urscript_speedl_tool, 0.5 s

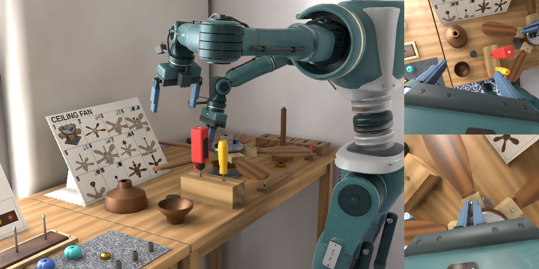R 13 455 1747, -22 97 -9, -42 -1 91, 8. L -81 256 1425, -18 94 30, 86 0 51, 110. Base. Camera 1358, 0 23 97, 100 1 0

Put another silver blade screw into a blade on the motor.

speedl(in_tool([-0.006, 0.001, 0.027, 0.00, 0.00, 0.00]), a=5) # right
rq_move(255) # right
speedl(in_tool([0.000, 0.000, 0.000, 0.00, 0.00, 0.00]), a=5) # left
rq_move(0) # left
set_base([0.000, 0.000, 0.000])
